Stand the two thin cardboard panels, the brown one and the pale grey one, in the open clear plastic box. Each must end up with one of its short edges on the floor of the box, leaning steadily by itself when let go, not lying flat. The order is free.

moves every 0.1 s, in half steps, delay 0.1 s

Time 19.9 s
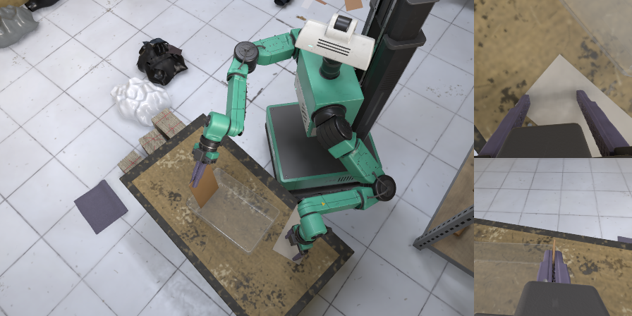C563 R451784366461567437421511561002e498745474 L536827321480598495474500596070e609786362

hold
hold
R501500503499500502538
hold
hold
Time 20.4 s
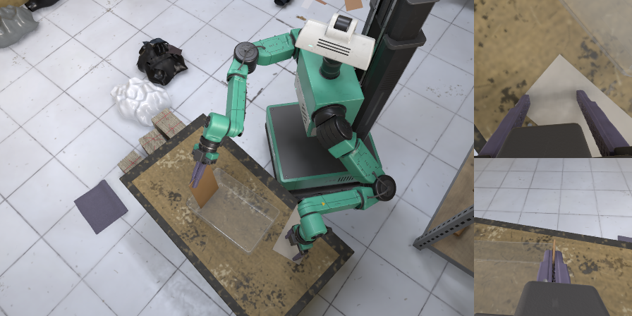C563 R450785366461567437421511561002e498746474 L536827321480598495474500596070e609786362

R500498500
hold
R504492505
R509484512
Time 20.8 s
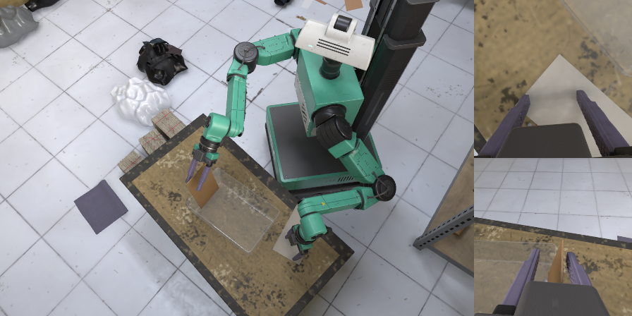C563 R450785366461567437421511561040e498746474 L536827321480598495474500596070e609786362

R514472524
R518460533
R511444541497500501500
R499430541496502500500
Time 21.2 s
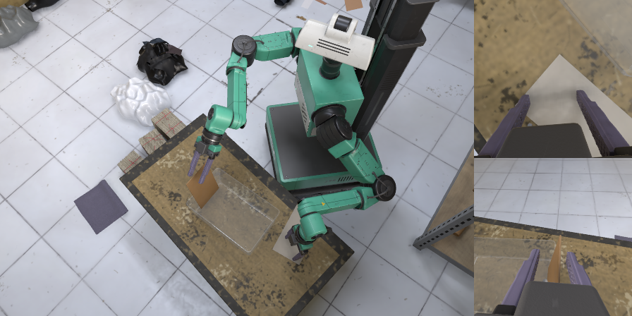C563 R453779371460567437421511561040e497744480 L536827321480598495474500596070e609786362

R480428539495502501500e499470534
R464430530492502502500
R455438522492504502500
R454448515493504500500
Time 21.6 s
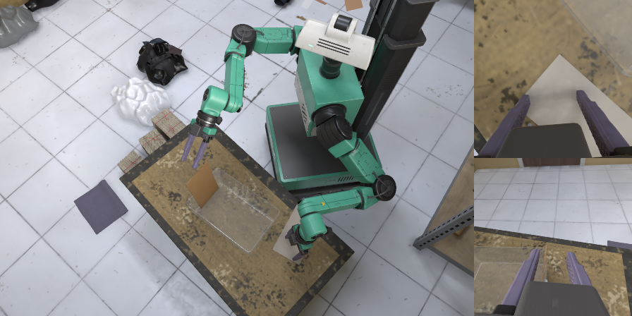C563 R448764379459563434422513562040e496738488 L536827321480598495474500596070e609786362

R464462509495502501500
R475474507496502502500
R488486505
R496494502
